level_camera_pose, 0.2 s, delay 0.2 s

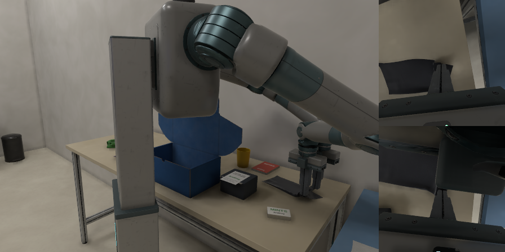R 464 487 926, 6 100 6, 62 1 -79, 2. L 541 488 983, -2 100 0, 62 1 -78, 2. Base. Camera 528, 0 23 97, 100 0 0
R616622482506600506562501421002 L635622496498600500562501422002 B500500500

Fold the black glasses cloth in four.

R619626478505600508562503421002 L638627492498600503562503422002
